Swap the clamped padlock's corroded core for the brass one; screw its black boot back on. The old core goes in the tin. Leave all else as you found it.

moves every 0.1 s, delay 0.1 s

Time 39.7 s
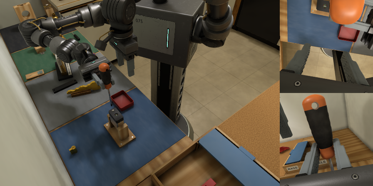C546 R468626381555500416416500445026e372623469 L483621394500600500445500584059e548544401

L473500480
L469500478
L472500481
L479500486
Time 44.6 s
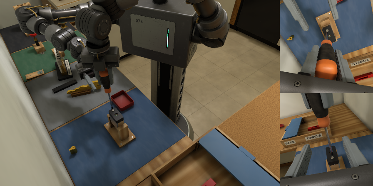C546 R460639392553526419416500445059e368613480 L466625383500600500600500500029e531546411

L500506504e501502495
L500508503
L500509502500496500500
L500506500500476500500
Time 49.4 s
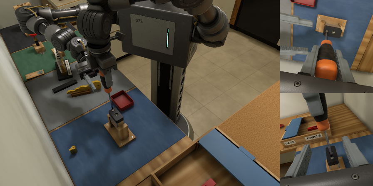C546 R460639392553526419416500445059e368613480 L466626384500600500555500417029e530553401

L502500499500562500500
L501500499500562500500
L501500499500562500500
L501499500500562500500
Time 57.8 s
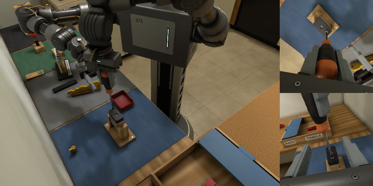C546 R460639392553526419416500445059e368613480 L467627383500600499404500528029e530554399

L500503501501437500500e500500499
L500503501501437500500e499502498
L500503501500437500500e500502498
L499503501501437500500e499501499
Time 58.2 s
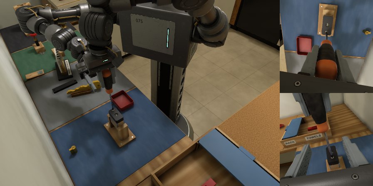C546 R460639392553526419416500445059e368613480 L467627384500600500418500443029e530554399

L499503501501437500500e499500500
L499503501501437500500e499502498
L499503501500438500500e500502497
L499503501501437500500e499502498
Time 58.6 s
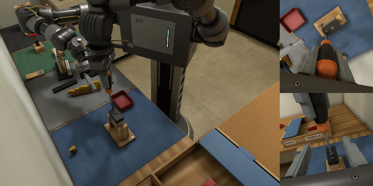C546 R460639392553526419416500445059e368613480 L467627384500600499492499400029e530554399

L499503500501437500500e499502499
L499503500501441500500
L499503500500461500500e499505495
hold
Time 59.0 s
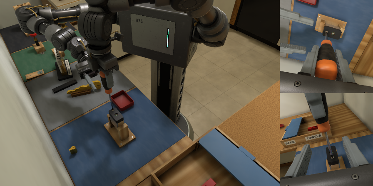C546 R460639392553526419416500445059e368613480 L466627384500600499568499427029e529555399

L500503500501496500500
hold
hold
hold
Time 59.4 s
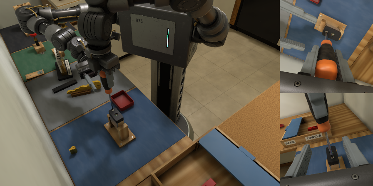C546 R460639392553526419416500445059e368613480 L466627384500600500573500432029e529555398

L500498501500500500500
L500494501500504500500
L500494500500524500500
L501497500500546500500e504490511
L501499501500559500500
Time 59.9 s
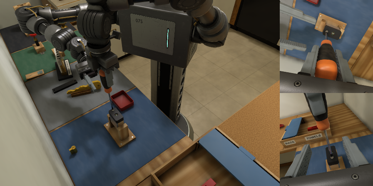C546 R460639392553526419416500445059e368613480 L466626384500600500569500427029e529554400

L501499500500561500500
L501500500500562500500
L501500499500561500500e504489513
L501500499500562500500
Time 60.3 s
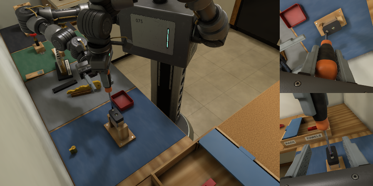C546 R460639392553526419416500445059e368613480 L467626384500600500482500402029e531550405

L501499500500561500500
L500500500500561500500e501498503
L500500499500561501500e501500499
L500500498500562500500e501501498
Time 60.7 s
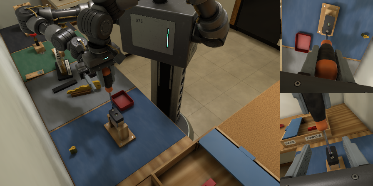C546 R460639392553525419416500445059e368613480 L467626384500600500412500452029e531547409

L500500499500562500500e500501500
L499500500500562500500e499501500
L499500500500562500500e499500501
L499499500499561500500e500500500
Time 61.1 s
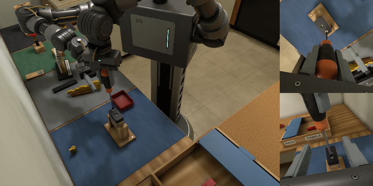C546 R460639392553526419416500445059e368613480 L467626383500600500407500538029e531547409

R500500500 L500500500500561500500e500500500
L500500500500562500500e500500500
L500500500500562500500e500499501
L499500500500562500500e500500500
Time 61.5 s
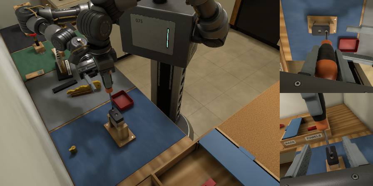C546 R460639392553526419416500445059e368613480 L466626383500600500470500596029e531547409

L499500501500561500500e500500500
L500500501500562500500e500500500
L500500501500558500500e500501500
L500503501500538500500
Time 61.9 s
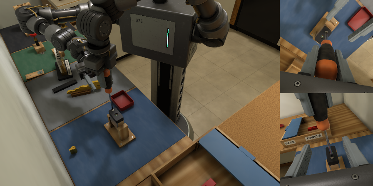C546 R460639392553526419416500445059e368613480 L466626383500600500555500583029e531547409

L500506500500511500500
L501505499500478500500
L500503499500453500500
L500503499501440500500
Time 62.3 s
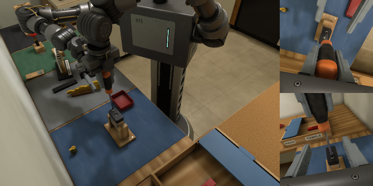C546 R460639392553525419416500445059e368613480 L466627384500600500571500570029e531548408

L501503499501437501500
L501503499500437501500
L501503500500437501500
L501503500501438501500
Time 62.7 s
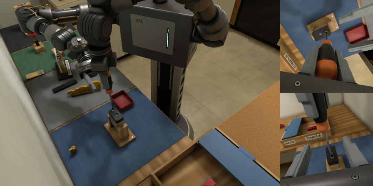C546 R460639392553526419416500445059e368613480 L466627383500600499493501600029e530552403

L501503500501437500500e500507490
L500503500501437500500e500503496
L501503500501437500500e501501498
L500503501500437500500e501502498
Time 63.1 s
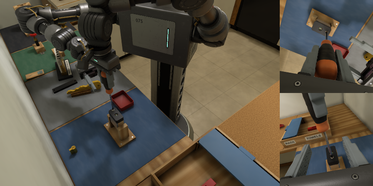C546 R460639392553526419416500445059e368613480 L467627383500600500418500558029e530554399

L500503501500437500500e500502498
L500503501501437500500e500501499
L500503501501437500500e501500499
L500503501501437500500e500500499
